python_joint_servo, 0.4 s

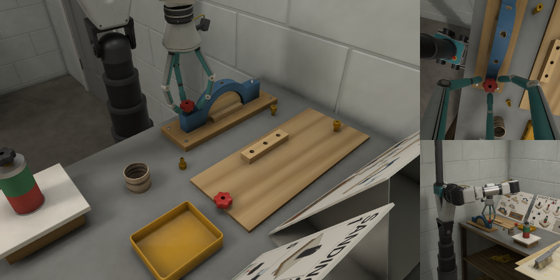R joints 98 21 -103 101 -86 79 -92, 434 36 91, 0 0 -100, 99 -16 0, 43, tips 0 -28 199, 24 14 199, -24 14 199. Torso joints 376. Camera 1062 -261 517, -69 39 -62, 52 85 -4
arm.servo_j([1.717, 0.366, -1.798, 1.761, -1.495, 1.372, -1.609])
arm.gripper.move(0.043)
arm.move_thumb(0.000, -0.028, 0.199)
arm.move_index(0.024, 0.014, 0.199)
arm.move_middle(-0.024, 0.014, 0.199)
torso.move(0.376)

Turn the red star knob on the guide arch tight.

arm.servo_j([1.702, 0.370, -1.777, 1.761, -1.508, 1.390, -2.684])
arm.gripper.move(0.040)
arm.move_thumb(0.000, -0.025, 0.199)
arm.move_index(0.022, 0.013, 0.199)
arm.move_middle(-0.022, 0.013, 0.199)
